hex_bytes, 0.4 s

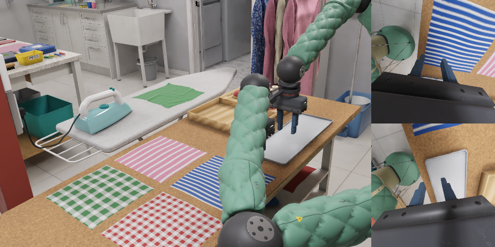R 315 579 1165, 0 100 0, -75 0 66, 40. L 176 579 1006, 0 100 0, -75 0 66, 40. Base. Camera 706, -2 42 91, 100 5 0

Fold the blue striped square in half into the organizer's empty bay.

7EE7F57F87FB807800A3B7F27F87F27FD80A7FDA2992C98F801
